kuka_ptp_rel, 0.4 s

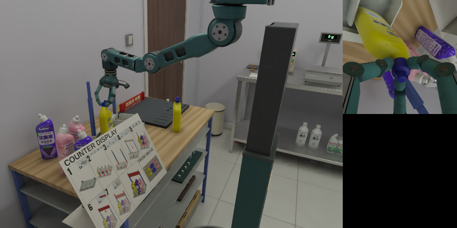R joints 3 57 40 -3 -94 -108, 640 49 233, -12 57 -81, -24 78 58, 22, tips 0 -19 152, 18 10 152, -16 9 151. Torso joints 833. Base. Camera -182 970 718, 40 -82 -41, -89 -45 2

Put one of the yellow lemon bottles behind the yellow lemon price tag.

PTP_REL {A1 0.08, A2 -0.12, A3 -0.30, A4 0.02, A5 0.43, A6 -0.05}
GRIP(7.0)
SET_middle({middle_x 0.0, middle_y 1.0, middle_z 1.0})
